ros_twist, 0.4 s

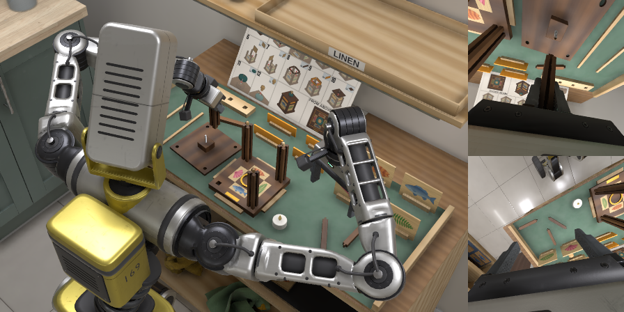R 322 -321 261, 0 0 -100, 34 94 0, 110. L 510 137 141, 51 -5 -86, 10 100 0, 22. Base. Camera -459 -611 1235, 56 40 -73, 58 -82 0

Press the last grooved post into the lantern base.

right_twist: {linear: {x: 0.000, y: 0.000, z: 0.000}, angular: {x: 0.00, y: 0.00, z: 0.00}}
right_gripper: {position: 0.110}
left_twist: {linear: {x: -0.209, y: -0.176, z: 0.000}, angular: {x: 0.00, y: 0.02, z: 0.00}}
left_gripper: {position: 0.000}
cmd_vel: {linear: {x: 0.000, y: 0.000}, angular: {z: 0.000}}
